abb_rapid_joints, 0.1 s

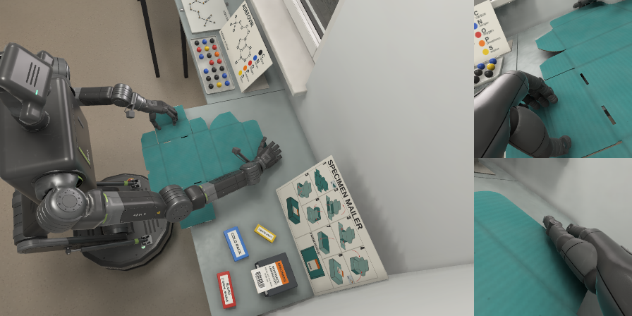R joints 55 2 -27 32 61 -33 -31, 707 -53 0, 18 34 -92, 88 36 31, 0, tips 64 96 80, 24 80 105, 5 84 111, -13 78 105, -32 69 91. L joints -22 26 -5 134 19 -51 28, 338 185 21, 20 -34 -92, -98 -1 -21, 52, tips 16 -13 124, 21 -79 125, 4 -82 125, -13 -85 121, -28 -87 109. Torso joints 277. Base. Camera 308 -534 1200, 21 37 -90, 95 -30 10
T_ROB_R: MoveAbsJ [55.3,2.1,-27.1,31.9,61.2,-33.0,-31.2], vmax, fine, tool0;
T_ROB_R: g_MoveTo 0.0;
T_ROB_R: Set_thumb [64.4,95.8,80.0];
T_ROB_R: Set_index [23.5,80.5,104.7];
T_ROB_R: Set_middle [4.7,84.4,111.4];
T_ROB_R: Set_ring [-13.3,78.4,105.5];
T_ROB_R: Set_little [-31.5,69.0,91.3];
T_ROB_L: MoveAbsJ [-22.3,25.9,-4.6,134.2,19.3,-51.2,27.6], vmax, fine, tool0;
T_ROB_L: g_MoveTo 52.3;
T_ROB_L: Set_thumb [15.9,-13.4,124.0];
T_ROB_L: Set_index [20.9,-79.1,125.3];
T_ROB_L: Set_middle [3.9,-82.2,124.8];
T_ROB_L: Set_ring [-12.6,-85.4,121.3];
T_ROB_L: Set_little [-27.7,-86.8,109.4];
Set_torso [276.5];
Set_base [0.0,0.0,0.0];

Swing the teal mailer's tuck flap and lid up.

T_ROB_R: MoveAbsJ [51.5,4.1,-28.4,39.5,57.3,-34.0,-25.1], vmax, fine, tool0;
T_ROB_R: Set_thumb [64.5,95.7,80.0];
T_ROB_R: Set_middle [4.7,84.5,111.5];
T_ROB_R: Set_ring [-13.4,78.2,105.4];
T_ROB_R: Set_little [-31.6,68.9,91.3];
T_ROB_L: MoveAbsJ [-21.8,26.2,-4.6,133.9,19.7,-52.0,27.7], vmax, fine, tool0;
T_ROB_L: g_MoveTo 47.2;
T_ROB_L: Set_thumb [14.9,-17.4,124.0];
T_ROB_L: Set_index [20.9,-80.1,125.3];
T_ROB_L: Set_middle [3.9,-80.4,124.8];
T_ROB_L: Set_ring [-12.5,-83.4,121.3];
T_ROB_L: Set_little [-27.5,-86.4,109.4];
